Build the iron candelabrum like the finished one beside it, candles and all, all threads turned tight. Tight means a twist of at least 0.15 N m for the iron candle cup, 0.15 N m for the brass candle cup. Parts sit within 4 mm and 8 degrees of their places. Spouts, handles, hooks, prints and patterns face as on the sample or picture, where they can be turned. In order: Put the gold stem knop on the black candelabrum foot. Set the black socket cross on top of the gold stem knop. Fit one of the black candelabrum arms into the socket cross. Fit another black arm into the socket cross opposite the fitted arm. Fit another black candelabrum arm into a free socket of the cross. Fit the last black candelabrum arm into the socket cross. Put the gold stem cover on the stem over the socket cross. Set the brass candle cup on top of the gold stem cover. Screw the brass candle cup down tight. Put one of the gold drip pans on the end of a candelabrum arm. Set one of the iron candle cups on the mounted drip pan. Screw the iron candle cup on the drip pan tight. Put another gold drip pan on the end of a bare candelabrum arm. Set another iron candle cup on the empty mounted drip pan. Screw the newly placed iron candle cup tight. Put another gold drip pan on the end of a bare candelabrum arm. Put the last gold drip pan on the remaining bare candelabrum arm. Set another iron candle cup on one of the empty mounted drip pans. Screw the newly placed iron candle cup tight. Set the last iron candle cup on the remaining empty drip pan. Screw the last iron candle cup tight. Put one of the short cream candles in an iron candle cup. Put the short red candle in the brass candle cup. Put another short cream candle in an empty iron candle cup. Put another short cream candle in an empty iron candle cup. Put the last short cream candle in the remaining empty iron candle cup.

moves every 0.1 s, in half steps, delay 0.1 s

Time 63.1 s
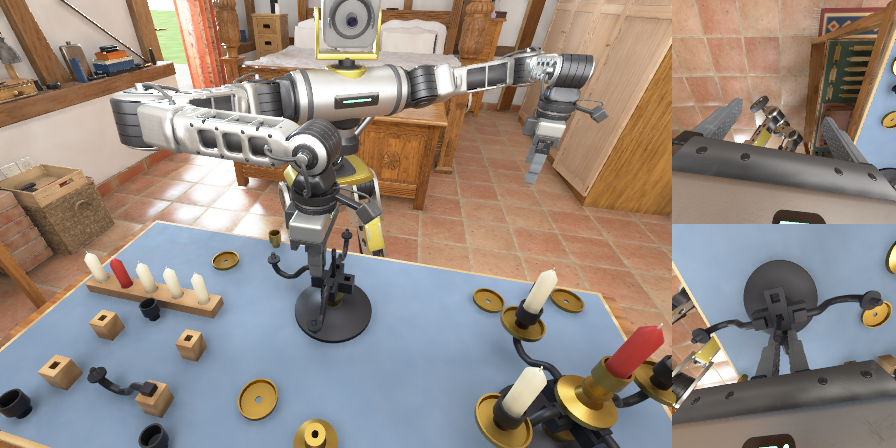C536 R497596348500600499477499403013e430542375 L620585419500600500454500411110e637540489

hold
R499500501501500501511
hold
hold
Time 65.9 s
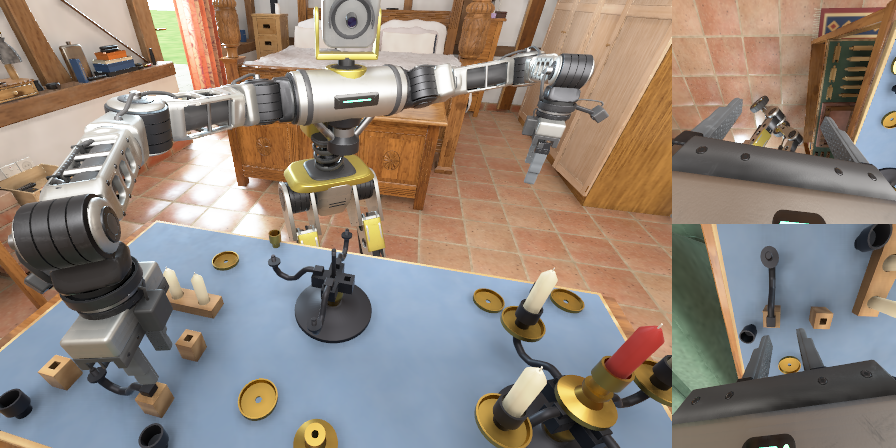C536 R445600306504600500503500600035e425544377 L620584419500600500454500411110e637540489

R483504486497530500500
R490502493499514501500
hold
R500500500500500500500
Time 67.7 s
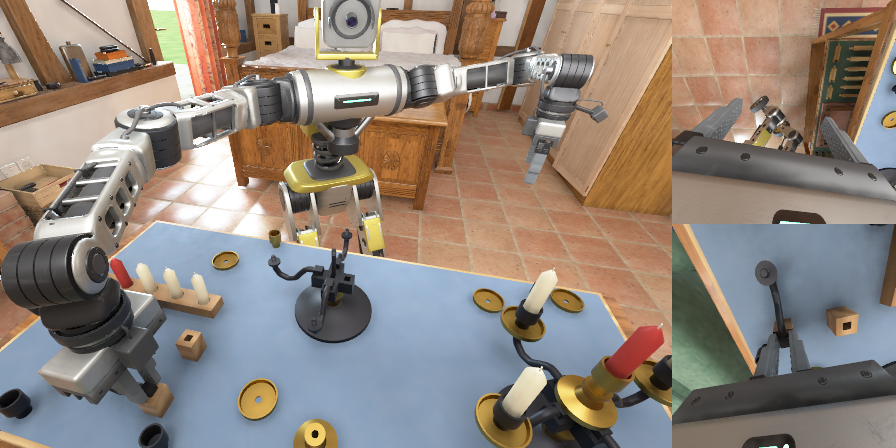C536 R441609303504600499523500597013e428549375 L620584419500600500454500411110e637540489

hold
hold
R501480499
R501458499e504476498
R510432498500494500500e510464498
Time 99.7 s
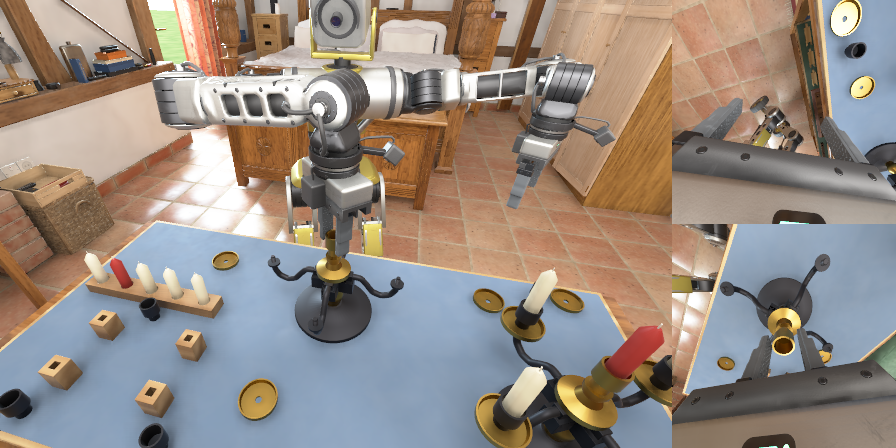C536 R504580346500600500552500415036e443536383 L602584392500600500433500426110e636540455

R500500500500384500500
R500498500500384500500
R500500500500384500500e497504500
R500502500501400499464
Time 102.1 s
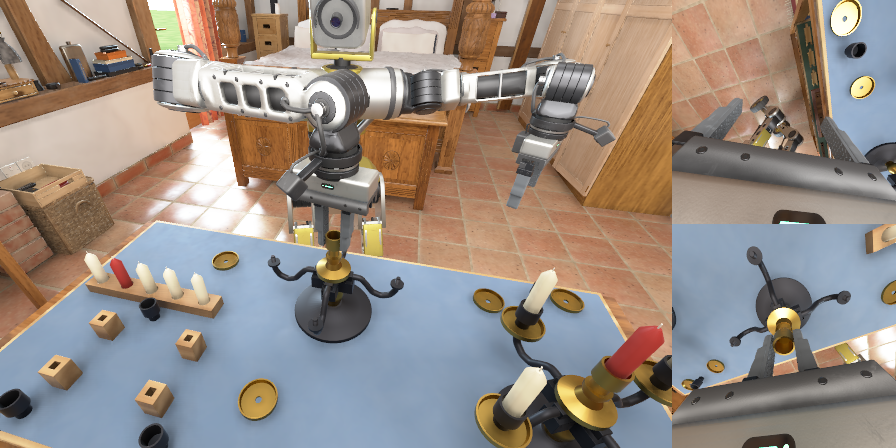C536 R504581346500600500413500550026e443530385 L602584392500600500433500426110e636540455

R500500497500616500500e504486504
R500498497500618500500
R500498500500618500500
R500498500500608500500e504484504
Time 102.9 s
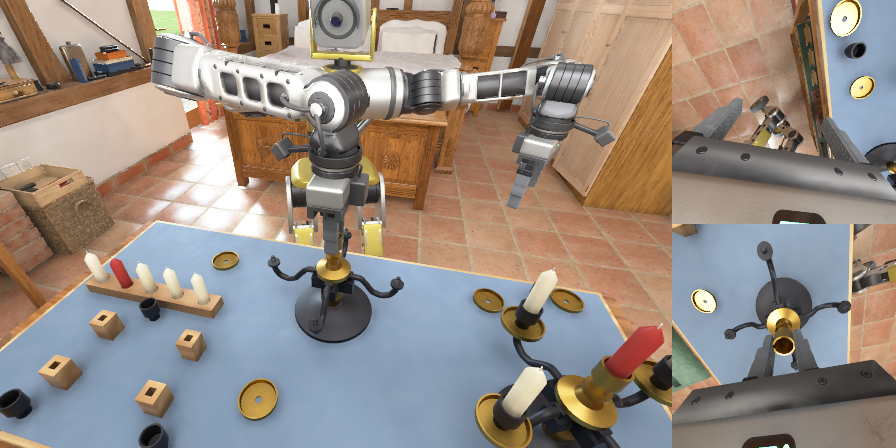C536 R504581346500600500525500597026e444525386 L602584392500600500433500426110e636540455

R500498500500492500510
R500498500500450500500
R500498500500406500500
R500500500500388500500e498512496
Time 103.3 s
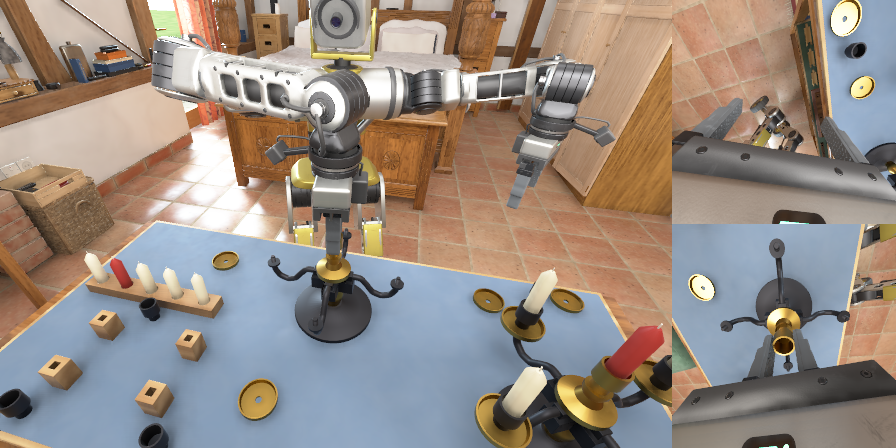C536 R504581346500600500499500600026e444526386 L602585392500600500433500426110e636540455

R500500500500384500500
R499500499500382500500
R500502500500382500500e498512496
R500502500500384500500
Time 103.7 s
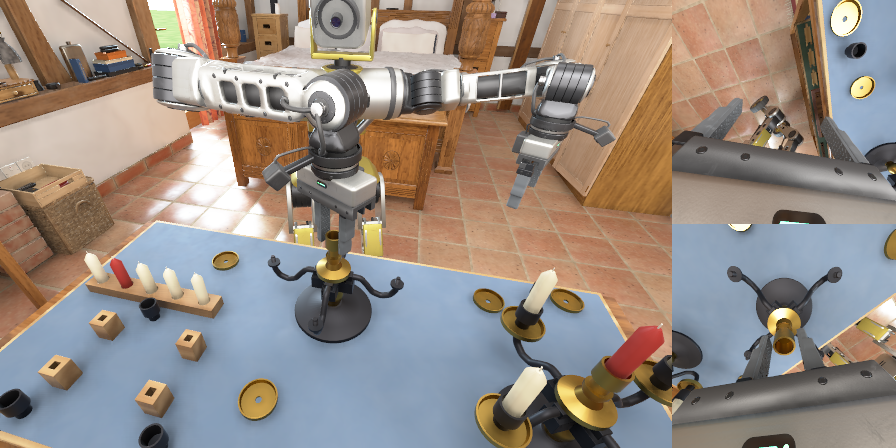C536 R504581346500600500422500562036e443529385 L602585392500600500433500426110e636540455

R501500501501384501500
R500500500501384501500e503508497
R500500500500384500500
R500500500500384500500
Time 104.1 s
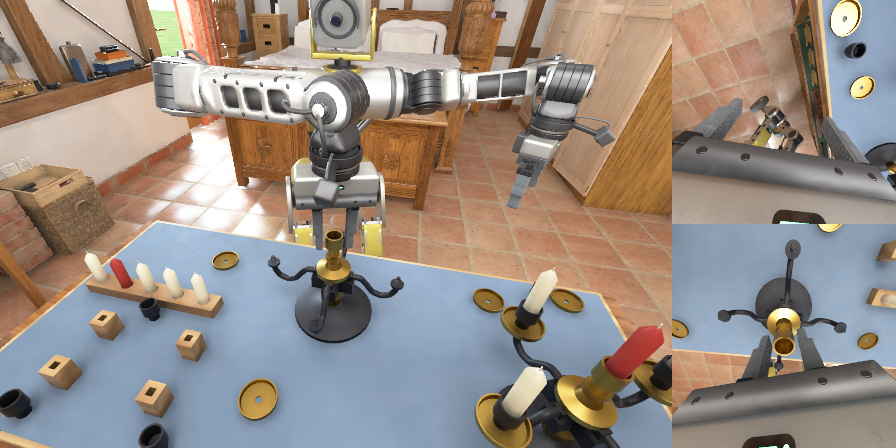C536 R504581346500600500402500478036e443531384 L602584392500600500433500426110e636540455

R500502500500382500500e499508499
R501500499501382499500
R500500500500384500500
R500500500500384500500e499510499
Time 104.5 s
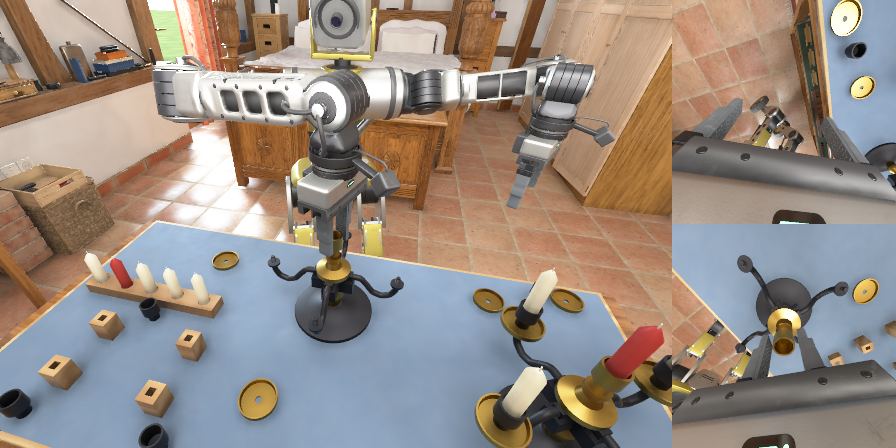C536 R504581346500600500456500410036e443534384 L602585392500600500433500426110e636540455

R500500500500384500500
R500500500500384500500e501504499
R500500500500384500500
R500500500500384500500
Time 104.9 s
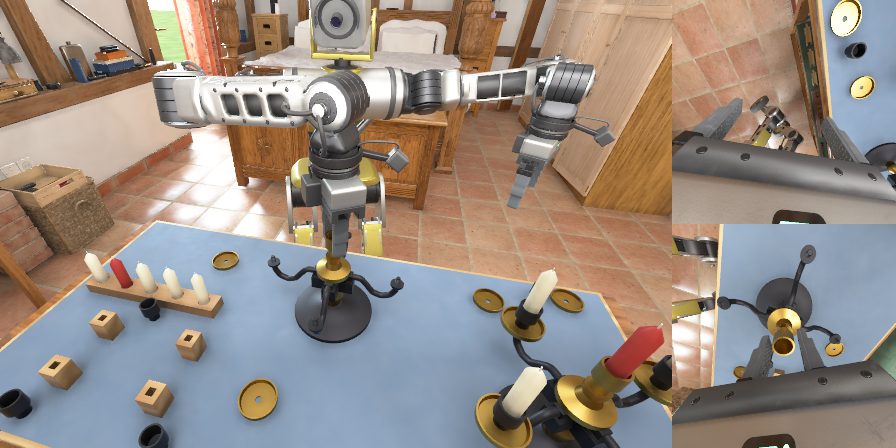C536 R504581346500600500542500409036e443536383 L602585392500600500433500426110e636540455

R500500500500382500500e501506499
R500500500500382500500
R500500500500384500500
R500500500500384500500e501502499
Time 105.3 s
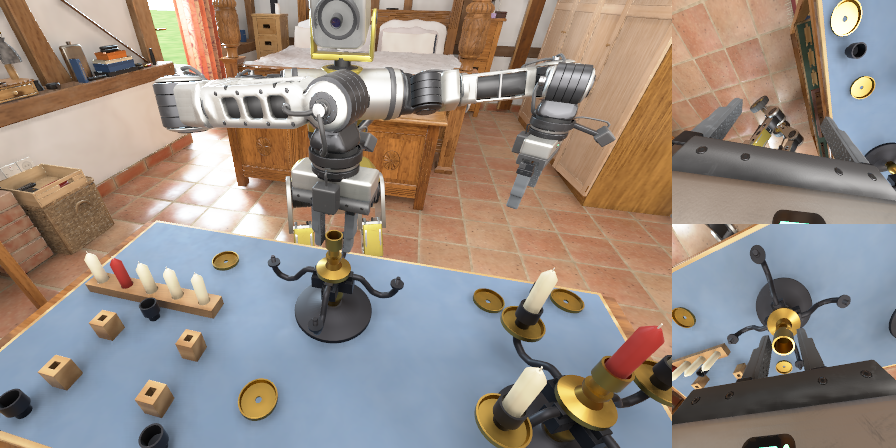C536 R504581346500600500597500476036e443537383 L602585392500600500433500426110e636540455

R500500500500400500464
R500500500500482500500
R500502500500570500500
R500502500500610500500e499492501
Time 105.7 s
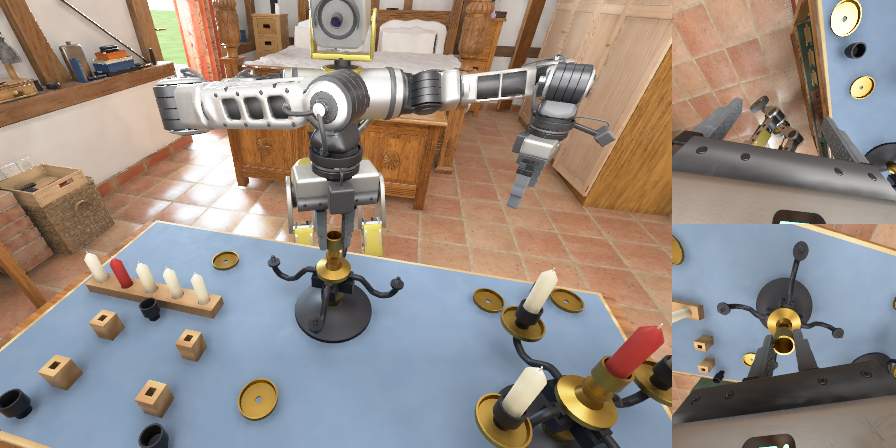C536 R504581346500600500599500513026e443538383 L602584392500600500433500426110e636540455

R500502500500618500500
R500502500500618500500
R500500500500616500500e501490501
R501500499500616500500
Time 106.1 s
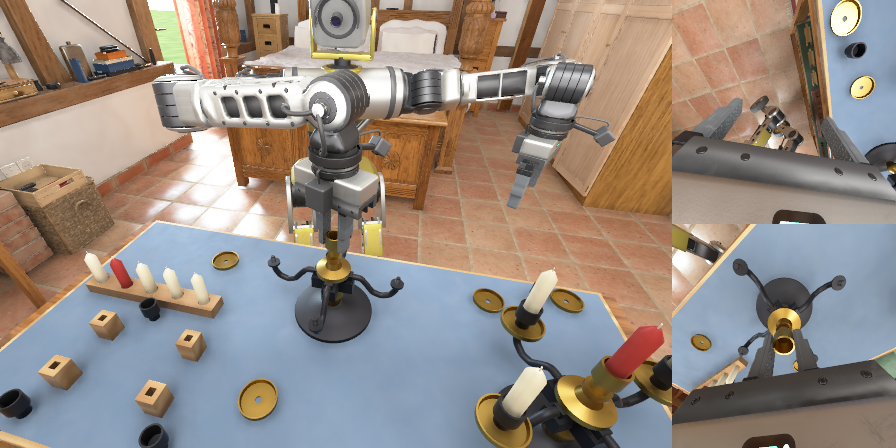C536 R504581346500600500573500431026e443537383 L602585392500600500433500426110e636540455

R501500499500616500500
R501500499500616500500e500490503
R501500499500618500500
R501500499499618501500
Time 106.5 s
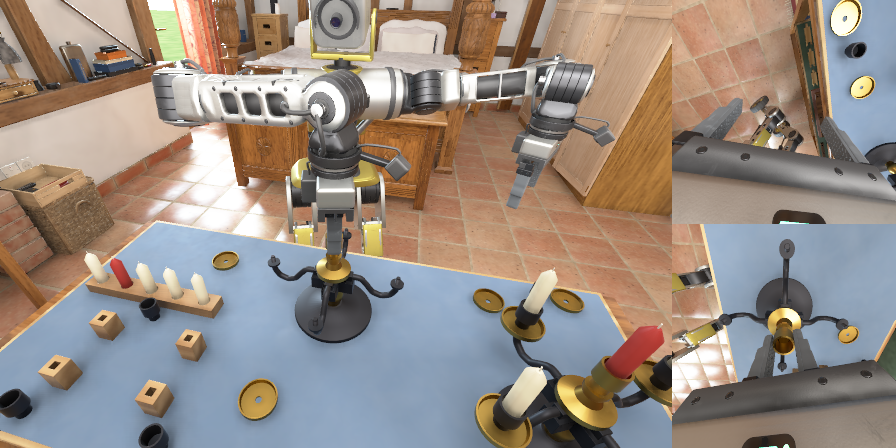C536 R504581346500600500492500400026e443535383 L602584392500600500433500426110e636540455

R501500499500616500500e501488501
R501500499500616500500
R501500499500616500500
R501500499500616500500e503488503
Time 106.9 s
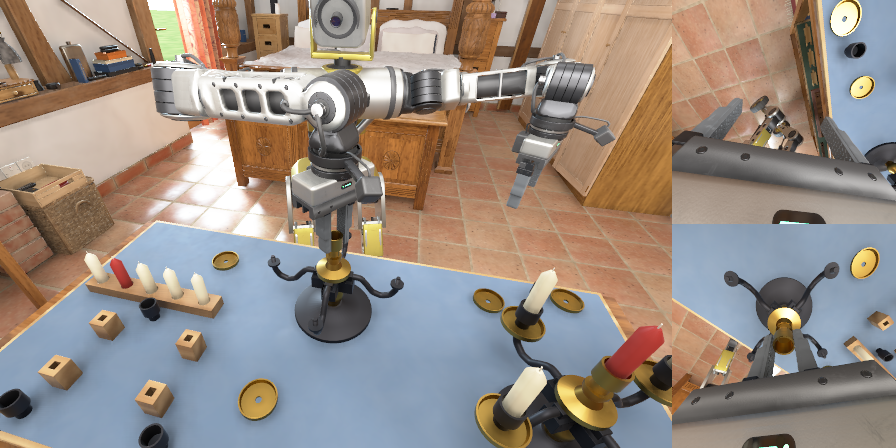C536 R504581346500600500417500444026e443533384 L602584392500600500433500426110e636540455

R501500499500618500500
R500500497500618500500
R500500497501616501500e504486504
R500500497501616501500
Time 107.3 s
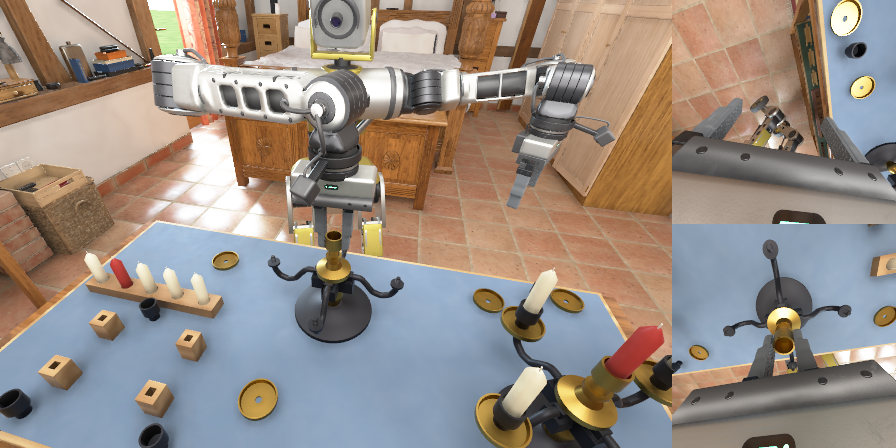C536 R504581346501600500404500529026e443531384 L602584392500600500433500426110e636540455

R500500497499618501500
R500500497499618501500e504486504
R500500497500616503500
R499500499501616501500
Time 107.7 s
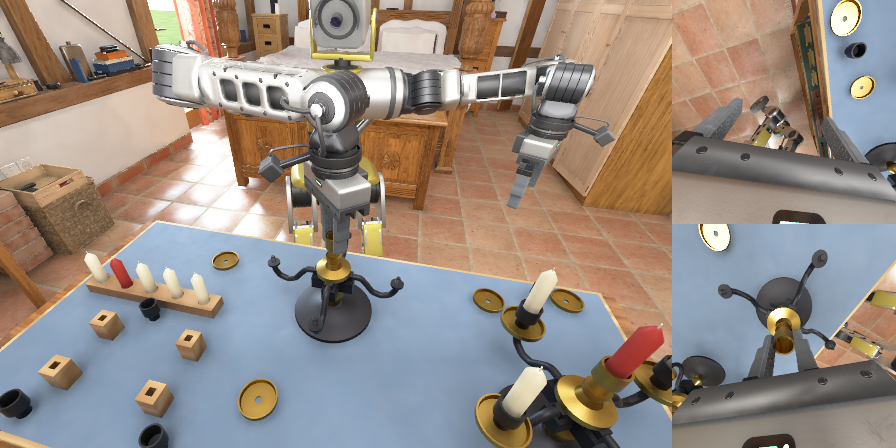C536 R504581346501600500463500593026e443528385 L602585392500600500433500426110e636540455

R499500499500608500500e503482506
R499500499500568500500
hold
R499500499500504500500
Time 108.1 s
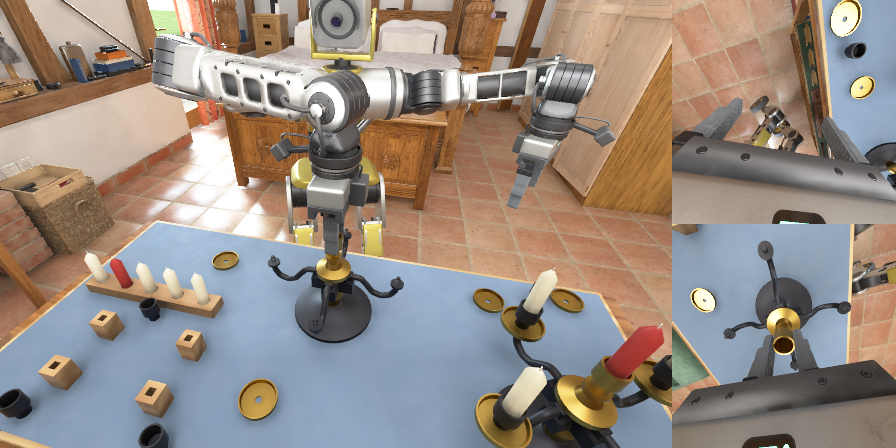C536 R504581346500600500525500597026e444525386 L602584392500600500433500426110e636540455

hold
hold
R499500499500450500510
R499500499500400500500
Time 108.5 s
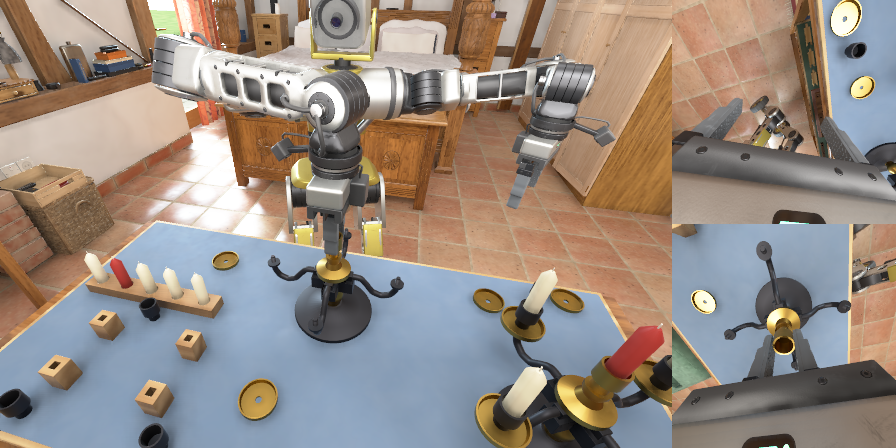C536 R504581346500600500520500598027e444525386 L602585392500600500433500426110e636540455

R500500500500384500500e498512496
R501500501500384500500
R501500501500384500500
R500502500500384500500e498512496
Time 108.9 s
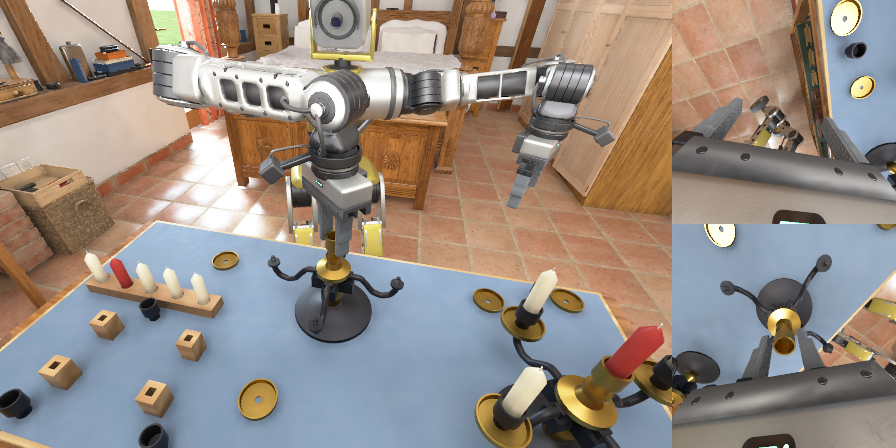C536 R504581346500600500438500578036e443528385 L602585392500600500433500426110e636540455

R500500500500382500500
R501500501500382500500
R500502500500384500500e501510496
R500500500500384500500
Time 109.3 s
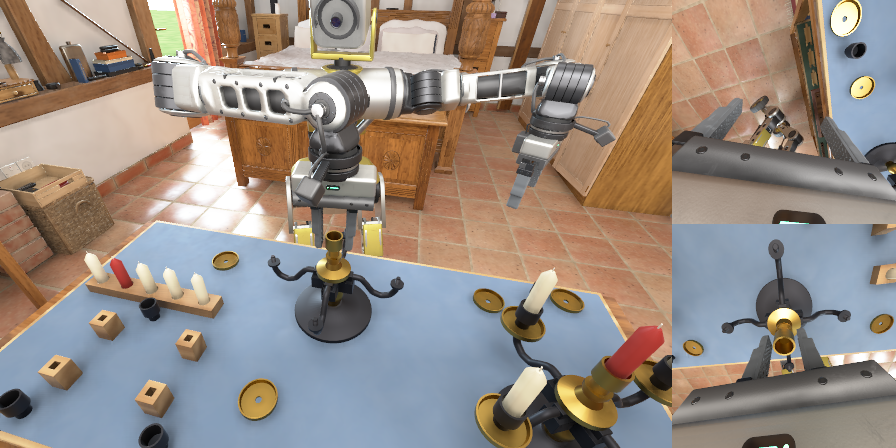C536 R504581346500600500400500500036e443532384 L602584392500600500433500426110e636540455

R500500500500384500500
R500500500500384500500e504508496
R500500500500384500500
R500500500500382500500
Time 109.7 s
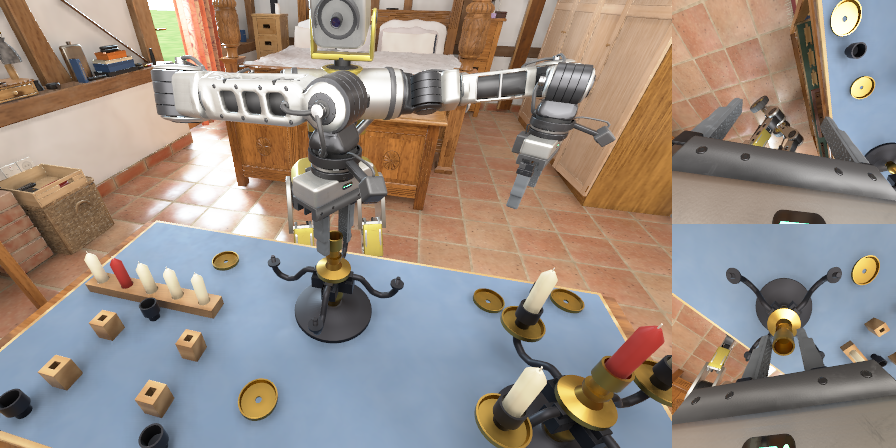C536 R504581346500600500437500422036e443534384 L602585392500600500433500426110e636540455

R500500500500382500500e503506497
R500500500500384500500
R500500500500384500500
R500500500500384500500e501504499
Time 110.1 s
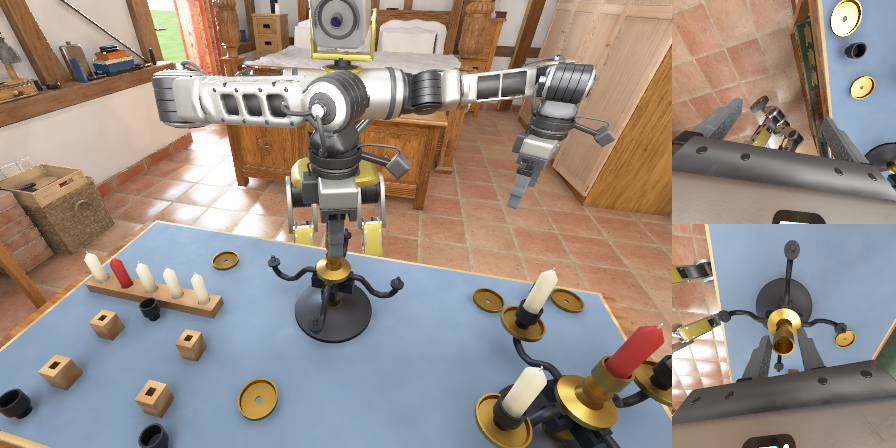C536 R504581346500600500521500402036e443536383 L602585392500600500433500426110e636540455

R501500499500384500500
R500500500500384500500
R500502500500384500500e501504499
R500500500500382500500
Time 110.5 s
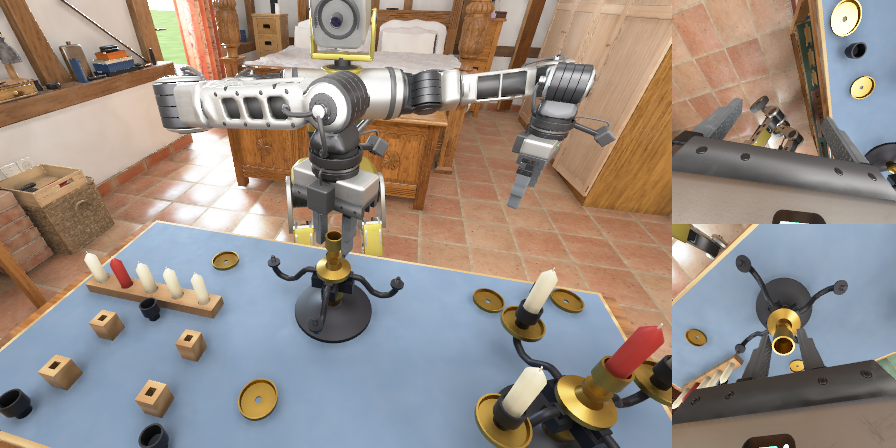C536 R504581346500600500589500455036e443538383 L602585392500600500433500426110e636540455

R500498500500382500500
R500500500500400500464
R500502500500484500500e500498500
R500500500500570500500
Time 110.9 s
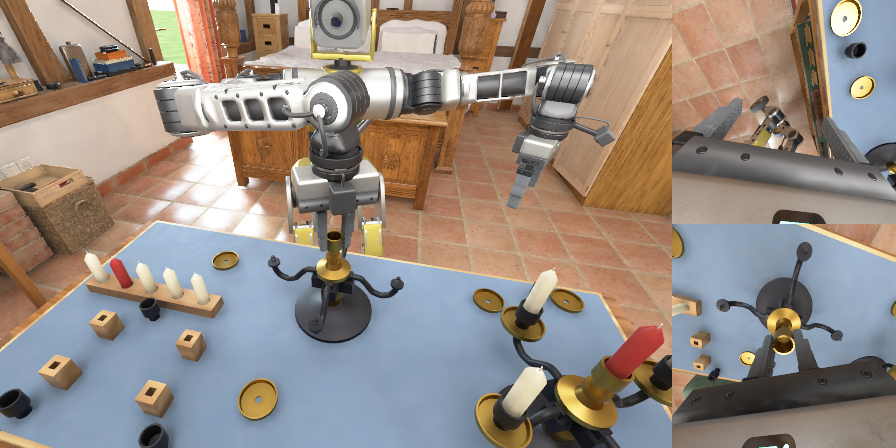C536 R504581346500600500596500527026e443539383 L602585392500600500433500426110e636540455

R500500500500608500500
R500500500500616500500e497492503
R501500501500618500500
R501500501500618500500
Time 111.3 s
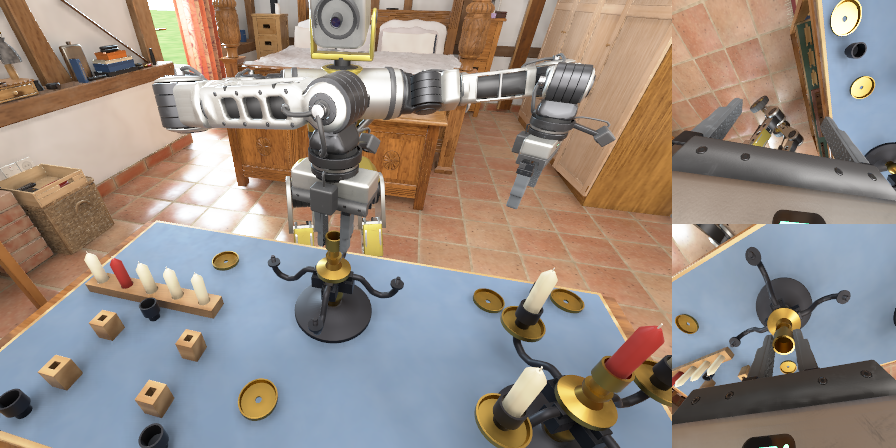C536 R504581346500600500586500449026e443537383 L602585392500600500433500426110e636540455

R501500501500616500500e501488501
R503500500500616500500
R503500500500616500500
R501500499500616500500e501490501
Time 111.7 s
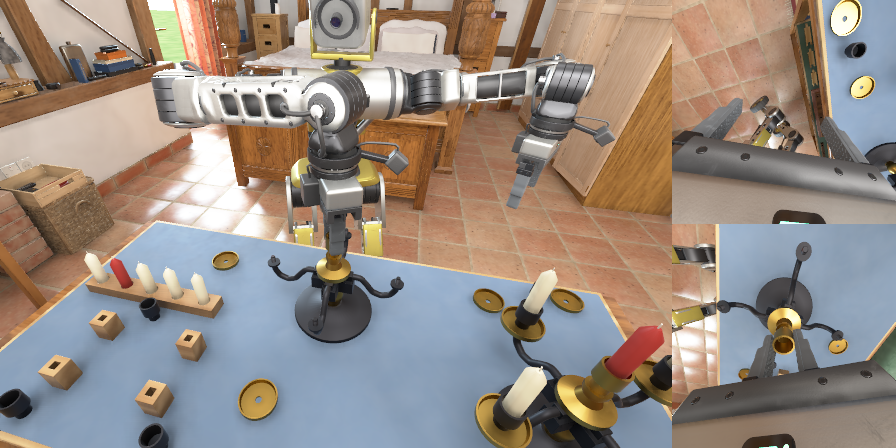C536 R504581346500600500514500401026e443536383 L602584392500600500433500426110e636540455

R501500499500618500500
R501500499500618500500
R501500499501616501500e503490503
R501500499501616501500
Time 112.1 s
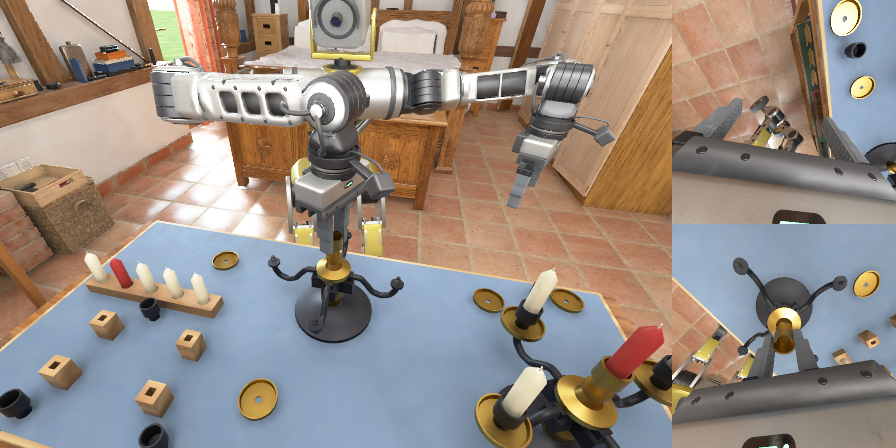C536 R504581346501600500440500420026e443534384 L602584392500600500433500426110e636540455

R503500497499618501500
R501500496499618501500e502488504
R500500497500616500500
R500500497499616501500e502484504
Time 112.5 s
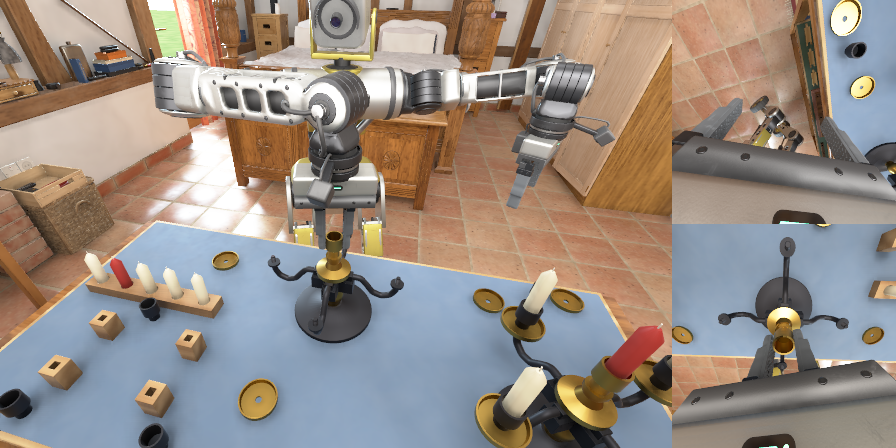C536 R504581346500600501400500507026e443532384 L602584392500600500433500426110e636540455

R500500497499616501500
R500500497499618501500
R500498497499618501500e506482505
R500498497500616500500
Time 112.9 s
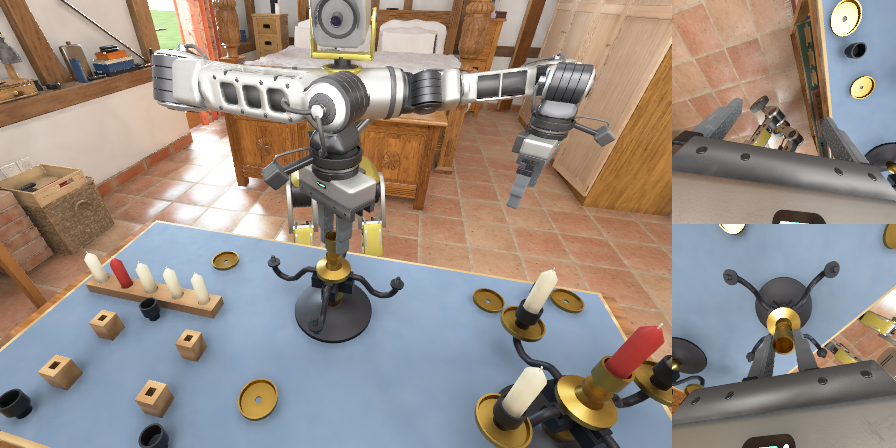C536 R504581346501600500443500582026e443530385 L602585392500600500433500426110e636540455

R499498499500616500500
R499498499501608501500
R499498499501568501500e504488504
R499498499500524500500
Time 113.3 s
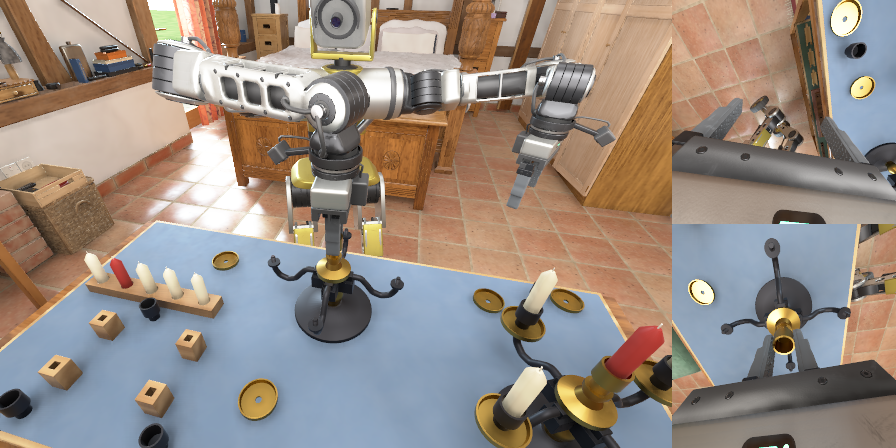C536 R504581346500600500521500598026e444527386 L602584392500600500433500426110e636540455

hold
hold
R499498499500450500510
R499498499500400500500
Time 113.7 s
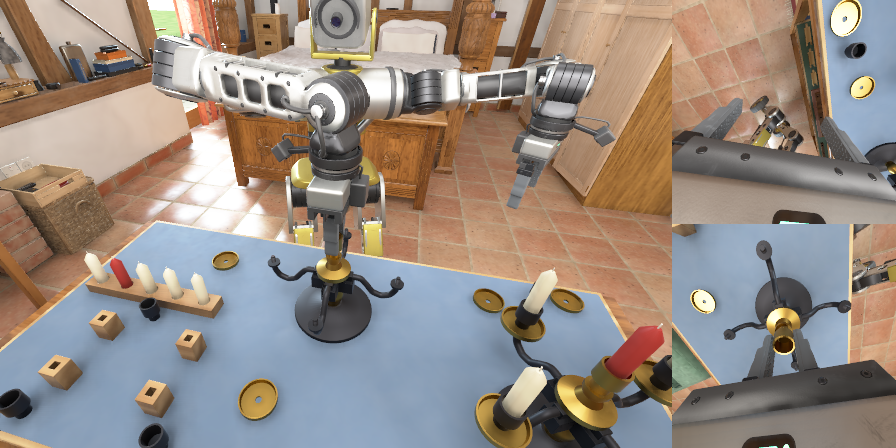C536 R504581346500600500525500597026e444526386 L602585392500600500433500426110e636540455

R499500499500384500500e498512496
R500502500500384500500
R501502501500384500500
R500502503500384500500e498512496
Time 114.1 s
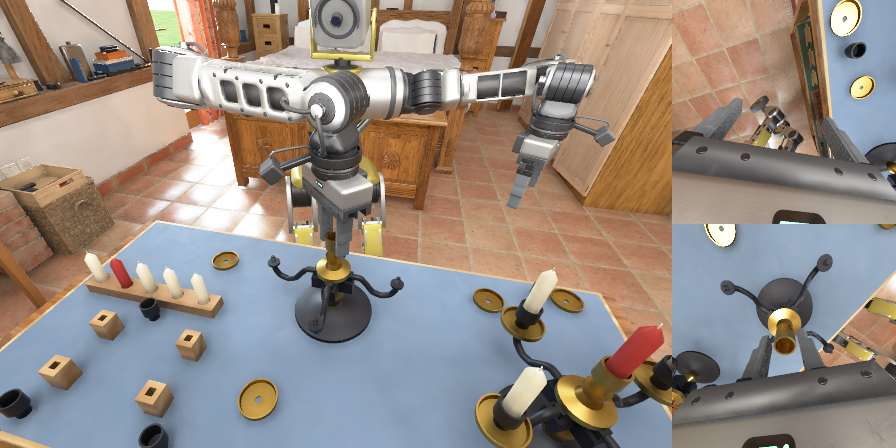C536 R504581346500600500438500578036e443529385 L602585392500600500433500426110e636540455

R500500500500384500500
R500500500500382500500
R500500500500382500500e500508497
R500500500500384500500
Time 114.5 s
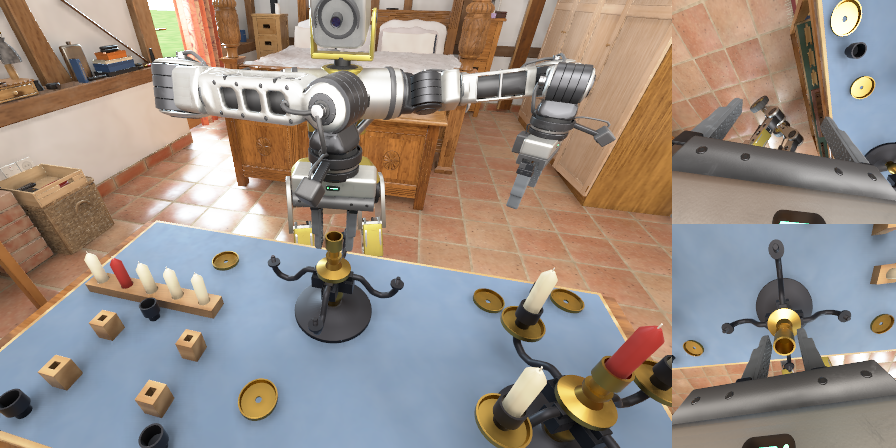C536 R504581346500600500400500500036e443532384 L602585392500600500433500426110e636540455

R500500500500384500500
R500502500500384500500e503506497
R500500500500384500500
R500500500500384500500
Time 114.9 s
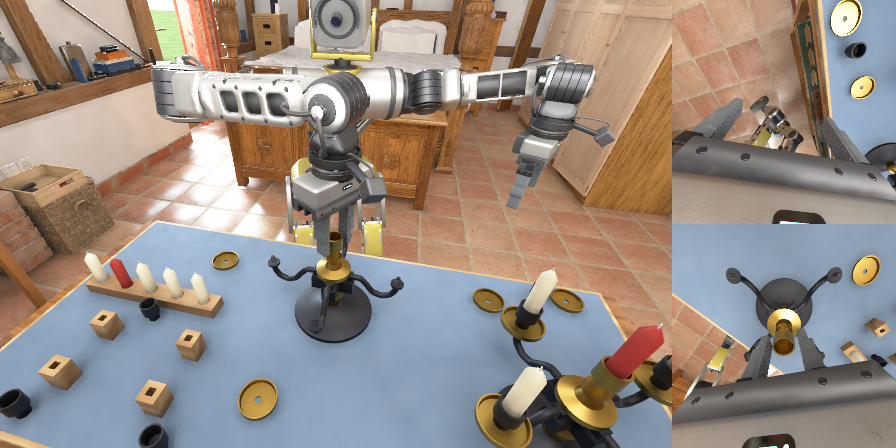C536 R504581346500600500437500422036e443534384 L602585392500600500433500426110e636540455

R500500500500384500500
R500500500500382500500e501504499
R500500500500382500500
R500500500500384500500
